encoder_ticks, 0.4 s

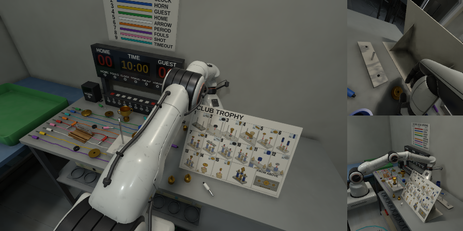R joints 8 65 45 -63 122 102, 694 -181 60, 3 2 -100, -86 -50 -3, 19, tips 24 38 155, 24 95 156, 9 62 106, -14 57 94, -31 55 85. Torso joints 574. Base. Camera 17 -106 634, 77 16 -62, 27 -96 8
2137,2785,2561,1331,3436,3208,19,24,38,155,24,95,156,9,62,106,-14,57,94,-31,55,85,574,0,0,2048

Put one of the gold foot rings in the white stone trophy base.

2137,2802,2558,1343,3417,3224,19,24,38,154,24,95,156,8,62,105,-14,57,94,-30,55,85,574,0,0,2048
